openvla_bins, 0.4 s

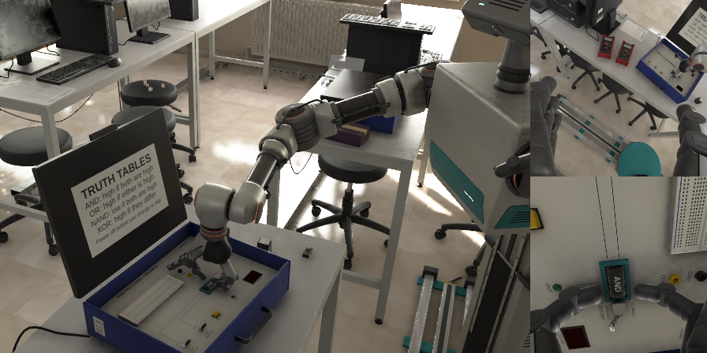R -129 253 1323, -9 85 52, -85 -34 41, 30, tips 0 -25 129, 23 103 129, 0 23 131, -23 103 129. L 354 34 736, -76 58 30, -14 -60 79, 126, tips 0 76 145, 23 -74 147, 0 -74 147, -23 -74 147. Camera 944, 4 -87 -49

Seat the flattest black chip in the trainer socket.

131 93 109 127 127 130 147 128 117 140 128 128 128 128 139 141 128 128 128 128 128 128 128 128 128 255 128 128 128 128 128 128 128 128 128 128 128 128
